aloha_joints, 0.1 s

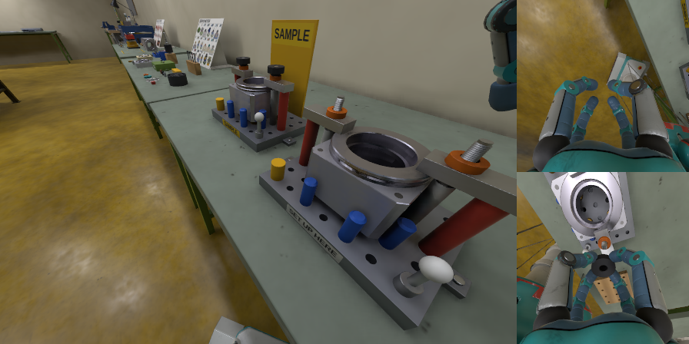R joints 85 44 -63 129 97 -96 -156, 304 -108 1001, 0 0 -100, -20 -98 0, 27, tips 0 -20 123, 21 0 122, 0 21 122, -20 0 122. L joints 68 111 -46 120 -64 98 4, 313 444 1109, 1 0 -100, 88 -47 0, 24, tips 0 19 123, 19 0 123, 0 -19 123, -19 0 124. Torso joints 433. Base. Camera 157 26 1033, 71 23 -66, 31 -95 0
[1.178, 1.931, -0.802, 2.089, -1.110, 1.703, 0.074, 0.19, 0.000, 0.019, 0.123, 0.019, 0.000, 0.123, 0.000, -0.019, 0.123, -0.019, 0.000, 0.124, 1.481, 0.768, -1.095, 2.253, 1.693, -1.673, -2.724, 0.21, 0.000, -0.020, 0.123, 0.021, 0.000, 0.122, 0.000, 0.021, 0.122, -0.020, 0.000, 0.122, 0.433, 0.000, 0.000, 0.000]

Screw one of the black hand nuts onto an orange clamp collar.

[1.178, 1.931, -0.802, 2.088, -1.110, 1.703, 0.074, 0.20, 0.000, 0.019, 0.123, 0.019, 0.000, 0.123, 0.000, -0.019, 0.123, -0.019, 0.000, 0.123, 1.478, 0.763, -1.099, 2.240, 1.685, -1.672, -2.732, 0.10, 0.000, 0.002, 0.110, -0.008, 0.000, 0.105, 0.000, -0.010, 0.103, 0.009, 0.000, 0.104, 0.433, 0.000, 0.000, 0.000]
